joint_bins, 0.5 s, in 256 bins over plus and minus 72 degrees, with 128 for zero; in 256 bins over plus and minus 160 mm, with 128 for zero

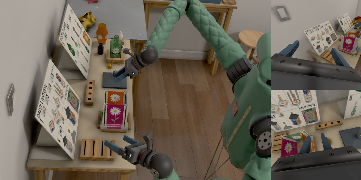R joints 128 62 -124 133 -123 65 82, 702 -279 957, 71 -2 -70, -3 -100 0, 34. L joints 29 29 2 131 -118 67 -29, 716 231 1038, 74 -67 -11, -64 -63 -43, 110. Torso joints 488. Camera 800 1238 2115, -10 -77 -63, -99 6 9

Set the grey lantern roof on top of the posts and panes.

119 155 130 129 114 120 109 120 128 128 128 128 128 128 128 255 127
